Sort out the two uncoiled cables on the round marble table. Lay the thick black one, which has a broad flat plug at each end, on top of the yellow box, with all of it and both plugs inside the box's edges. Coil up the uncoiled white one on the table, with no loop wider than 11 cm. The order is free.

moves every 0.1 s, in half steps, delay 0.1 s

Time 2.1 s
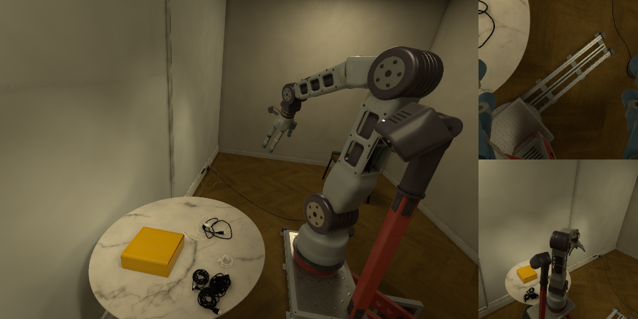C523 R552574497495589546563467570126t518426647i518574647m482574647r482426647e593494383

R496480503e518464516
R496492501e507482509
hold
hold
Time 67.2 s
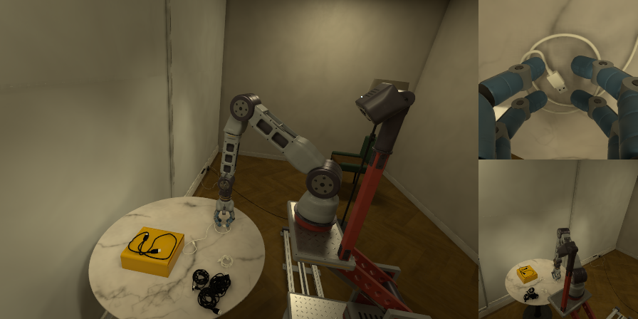C523 R500698495503600501400503498023t518481647i518520646m482520647r482481647e512541487

hold
hold
R500500500500500502500
hold
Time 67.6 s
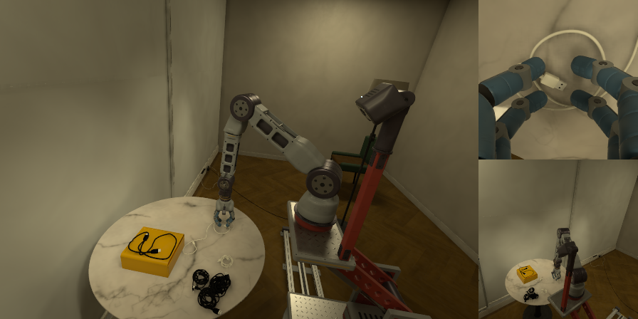C523 R500698495502600501400502498023t518481647i518520646m482520647r482481647e512541487

hold
hold
hold
hold
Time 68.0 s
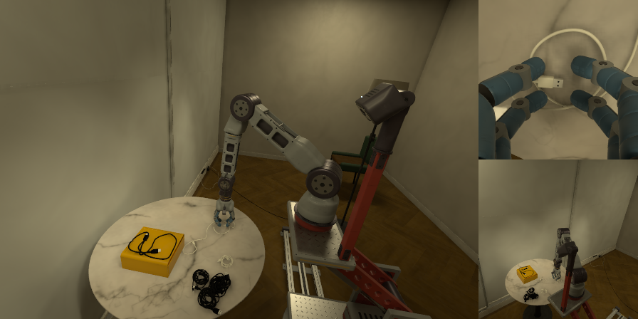C523 R500698495502600501400502498023t518481647i518520646m482520647r482481647e512540487

hold
hold
hold
hold
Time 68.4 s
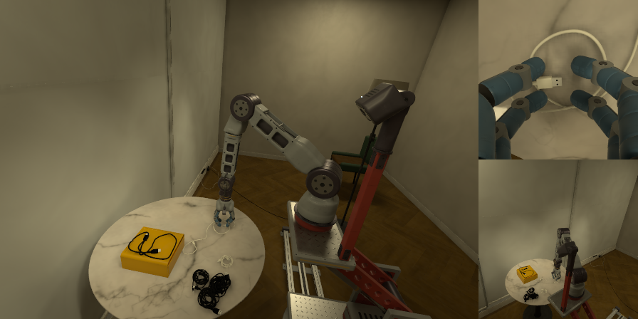C523 R500698495502600501400502498023t518481647i518520646m482520647r482481647e512540487

hold
hold
hold
hold
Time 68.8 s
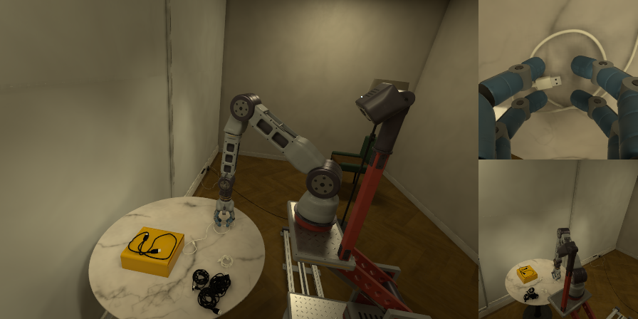C523 R500698495502600501400502498023t518481647i518520646m482520647r482481647e512540487

hold
hold
hold
hold
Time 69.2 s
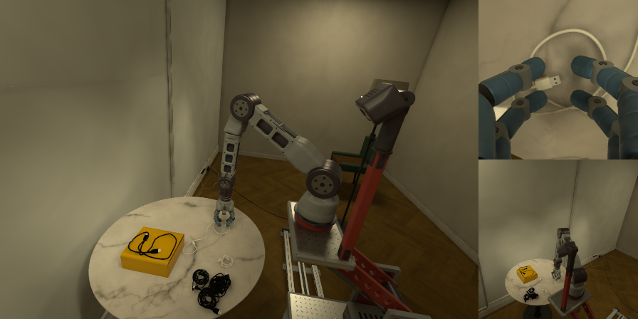C523 R500698495502600501400502498023t518481647i518520646m482520647r482481647e512540487

hold
hold
hold
hold
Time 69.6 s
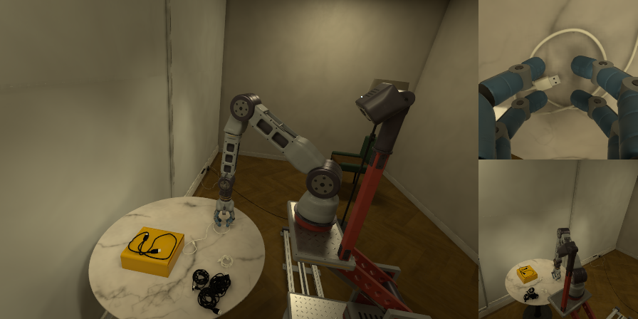C523 R500698495502600501400502498023t518481647i518520646m482520647r482481647e512540487

hold
hold
hold
hold
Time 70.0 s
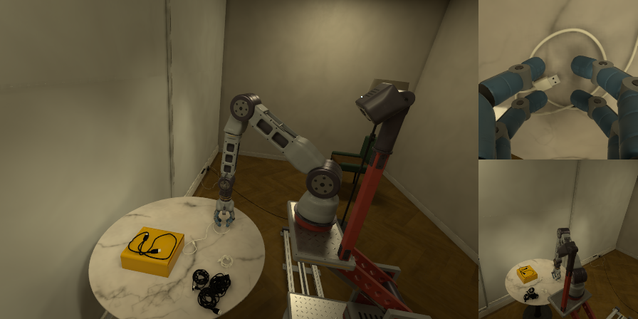C523 R500698495502600501400502498023t518481647i518520646m482520647r482481647e512540487

hold
R500500502500454498500
R498498502500410498500
R497498505502386498500
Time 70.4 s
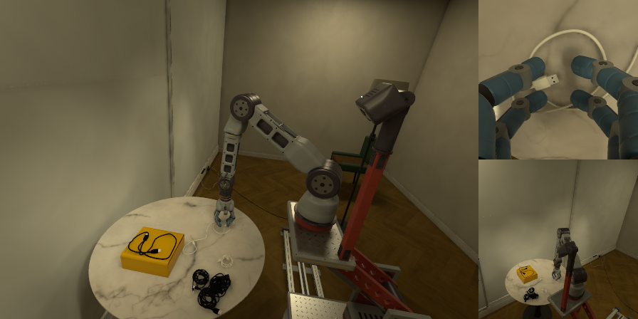C523 R500698495502600501405503469023t518481647i518520646m482520647r482481647e512540487

R497498506502386498500
R497498508504384497500
R497498508503386495500
R495496509503386495500
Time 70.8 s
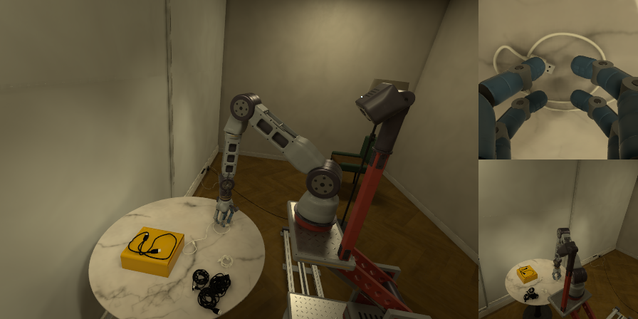C523 R499697497502600504457505410023t518481647i518520646m482520647r482481647e513540487

R495496509503386495500
R497496508501386496500
R497498508503388495500
R497498506503388494500
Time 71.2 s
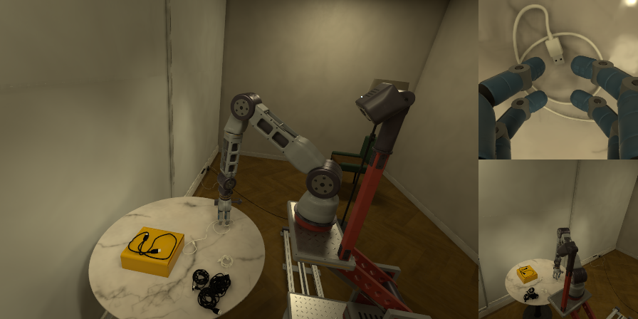C523 R499697499500600506535506406023t518481647i518520646m482520647r482481647e513540487

R499498504503386494500
R500498502503386494500
R500498500503386494500
R500498500503386494500
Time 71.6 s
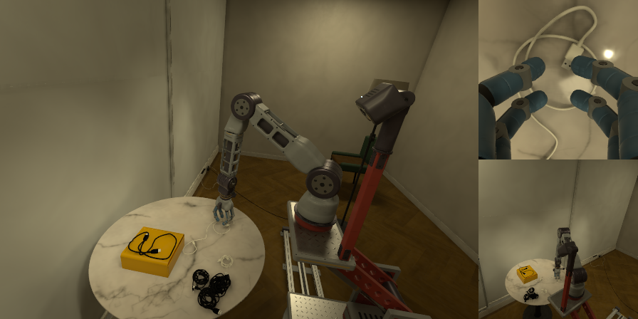C523 R498696499499600508587505451023t518481647i518520646m482520647r482481647e513539487

R500500500503386494500
R500500500503388492500
R500500500505388491500
R500498500503386494500
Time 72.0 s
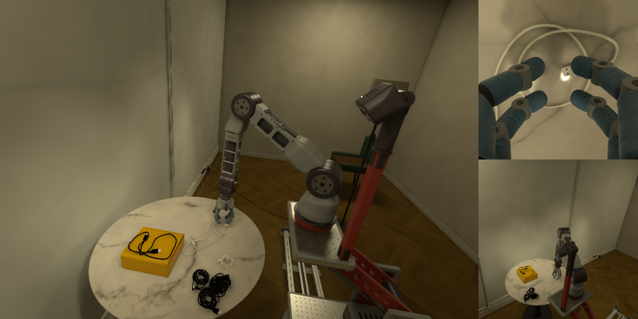C523 R498696499498600508592499538023t518481647i518520646m482520647r482481647e513539487

R500500500503386494500
R500500500503388494500
R500500500505388493500
R502500502505388493500
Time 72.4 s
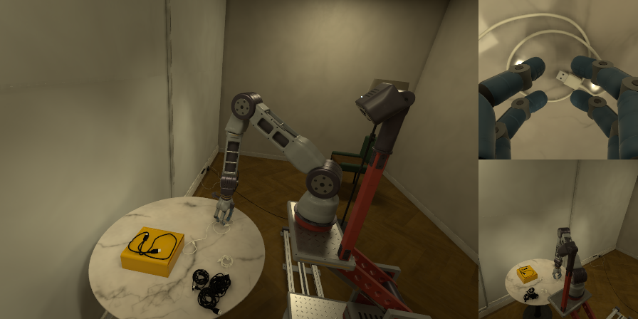C523 R498696499496600508537494593023t518481647i518520646m482520647r482481647e514539488

R502500502505388493500
R500500500503388494500
R500500500503388494500
R500500502505388495500
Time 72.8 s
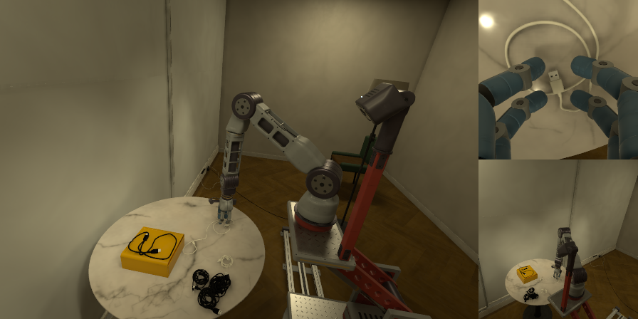C523 R498696499495600507469492595023t518481647i518520646m482520647r482481647e514539488

R500500502505388495500
R500500500505388495500
R500500500505388495500
R500500500506388497500
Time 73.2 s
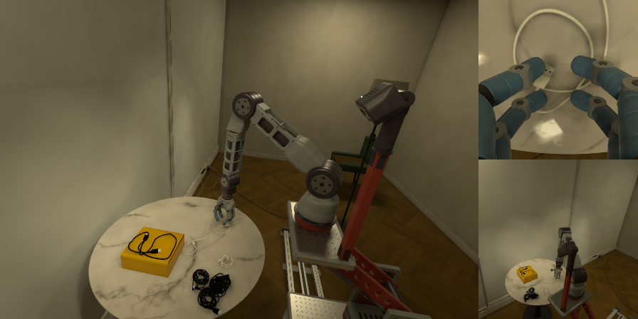C523 R498696499493600505410491544023t518481647i518520646m482520647r482481647e515539489

R500500502506388497500
R500500502506388497500
R500500502506388497500
R500500500508388497500
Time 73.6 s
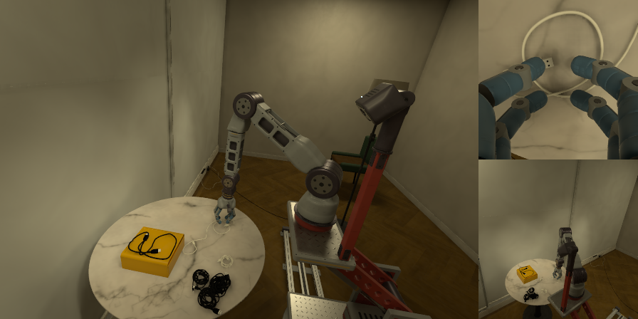C523 R498696499492600503410494457023t518481647i518520646m482520647r482481647e515539491

R500500500508388497500
R500500500508388499500
R500500502506388499500
R500500502508388499500
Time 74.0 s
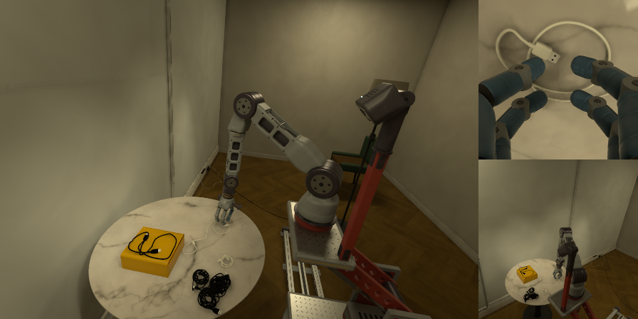C523 R498696499491600501458497409023t518481647i518520646m482520647r482481647e516539491

R500500502508388499500
R500498500508388499500
R500498500508388501500
R498500500508386501500
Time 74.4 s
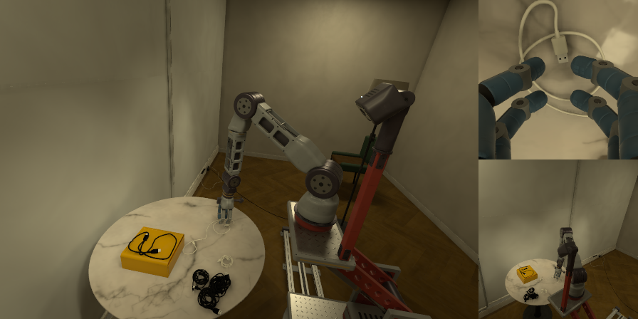C523 R498696499491600499535502406023t518481647i518520646m482520647r482481647e516539492

R500500500508386501500
R500500500508388501500
R498500502508388501500
R498502502508386501500
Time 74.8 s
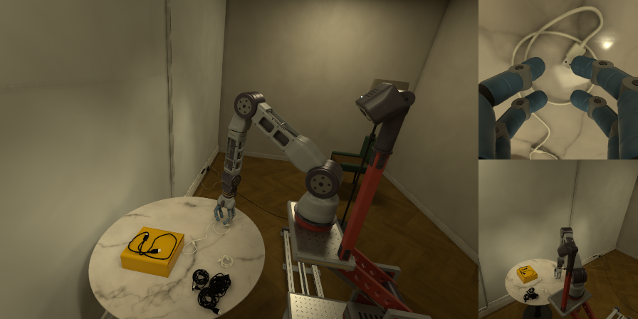C523 R498696499492600497595507470023t518481647i518520646m482520647r482481647e517539493

R498502500508394501500
R500500500504432501500
R500500500502472500500
hold
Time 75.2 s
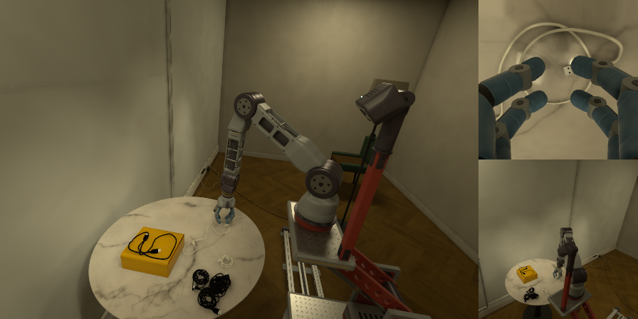C523 R498696499493600497598508520023t518481647i518520646m482520647r482481647e517539493

hold
hold
R498500500502456502500
R498500500504410501500
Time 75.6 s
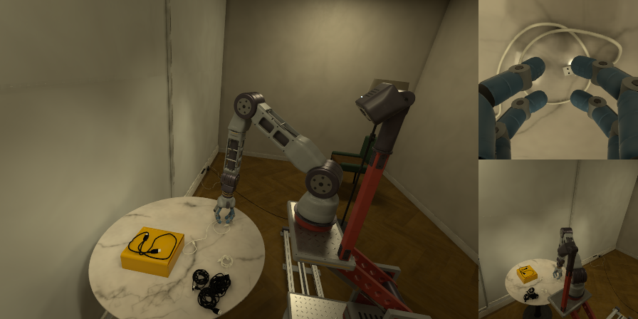C523 R498697499493600497595508530023t518481647i518520646m482520647r482481647e516539493

R500500500508386501500
R500500500508386501500
R500498500508386501500
R500500500506392501500
